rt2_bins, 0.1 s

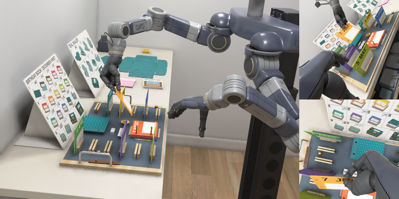R 565 -10 213, -36 63 -69, 69 -32 -65, 0, tips 14 40 123, 17 51 125, 7 45 63, -10 42 57, -22 41 52. L 374 328 206, 14 -22 -97, -54 80 -26, 96, tips 15 12 123, 21 -106 124, 4 -106 125, -13 -107 122, -28 -104 102. Base. Camera 835 1600 763, -23 -91 -34, -97 22 7

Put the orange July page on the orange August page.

0 120 126 122 128 142 126 255 128 128 128 128 128 128 128 128 128 127 129 127 128 128 128 128 128 128 128 128 128 0 128 128 128 128 128 128 128 128 128 128 128 128 128 128 128 128 128 128
